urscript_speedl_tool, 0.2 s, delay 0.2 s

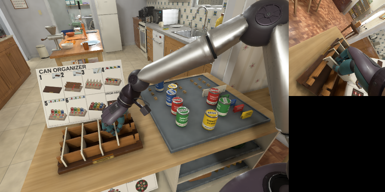R -140 438 395, -8 99 14, -88 -1 -48, 2, tips 15 37 124, 22 54 127, 4 53 124, -12 49 121, -28 50 109. Base. Camera 528, -3 57 82, 100 5 0

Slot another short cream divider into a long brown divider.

speedl(in_tool([0.002, 0.002, 0.010, 0.03, 0.03, 0.00]), a=5)
rq_move(253)
set_thumb([0.000, 0.000, 0.000])
set_index([0.000, 0.000, 0.000])
set_middle([0.000, 0.003, 0.007])
set_ring([-0.003, 0.005, 0.003])
set_little([0.000, 0.000, 0.000])
set_base([0.000, 0.000, 0.00])
